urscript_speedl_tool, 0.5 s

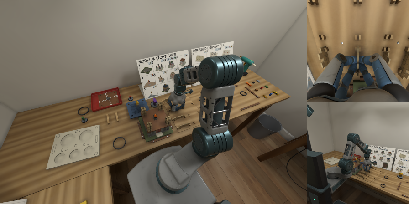R 155 678 517, 0 100 1, -42 0 -91, 7, tips 0 -13 157, 14 0 157, 0 13 157, -13 0 157. Base. Camera 705, 0 76 65, 100 0 0

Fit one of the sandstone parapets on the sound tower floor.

speedl(in_tool([-0.003, 0.003, -0.080, 0.00, 0.00, 0.00]), a=5)
rq_move(255)
set_thumb([0.000, 0.002, -0.002])
set_index([-0.004, 0.000, -0.003])
set_middle([0.000, -0.006, -0.004])
set_ring([0.006, 0.000, -0.003])
set_base([0.000, 0.000, 0.000])
